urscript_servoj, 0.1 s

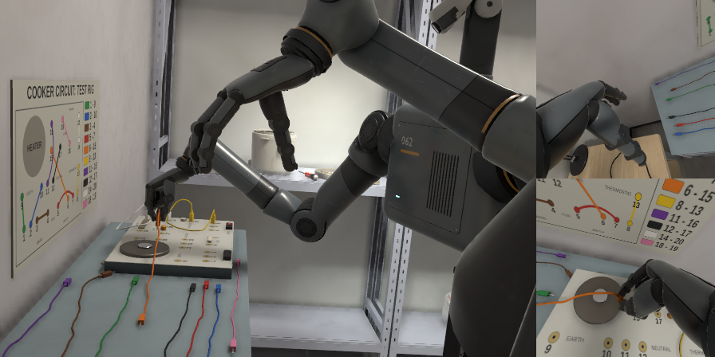R joints 14 29 38 96 32 -91 15, 511 -565 108, 10 36 -93, 84 -54 -12, 0, tips 14 38 123, 24 56 125, 6 45 63, -14 43 56. L joints 63 71 -31 124 71 -97 60, 547 184 372, 0 0 -100, -100 0 0, 96, tips 17 13 122, 29 -106 123, 6 -107 125, -18 -107 121. Torso joints 690. Base. Camera 769 811 468, -37 -91 -17, -93 36 8
servoj([0.2438, 0.5031, 0.6559, 1.6724, 0.5630, -1.5923, 0.2577]) # right
rq_move(255) # right
set_thumb([0.014, 0.038, 0.123]) # right
set_index([0.024, 0.056, 0.125]) # right
set_middle([0.006, 0.045, 0.063]) # right
set_ring([-0.014, 0.043, 0.056]) # right
servoj([1.1062, 1.2332, -0.5390, 2.1713, 1.2412, -1.6922, 1.0510]) # left
rq_move(0) # left
set_thumb([0.017, 0.013, 0.122]) # left
set_index([0.029, -0.106, 0.123]) # left
set_middle([0.006, -0.107, 0.125]) # left
set_ring([-0.018, -0.107, 0.121]) # left
set_torso([0.690])
set_base([0.000, 0.000, 0.0000])

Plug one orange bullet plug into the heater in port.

servoj([0.2811, 0.5565, 0.8163, 1.4841, 0.7344, -1.5801, 0.1916]) # right
set_thumb([0.021, 0.050, 0.119]) # right
set_index([0.023, 0.044, 0.120]) # right
set_ring([-0.013, 0.043, 0.056]) # right
servoj([1.1074, 1.2320, -0.5405, 2.1699, 1.2407, -1.6931, 1.0504]) # left
set_base([0.000, 0.000, -0.0002])
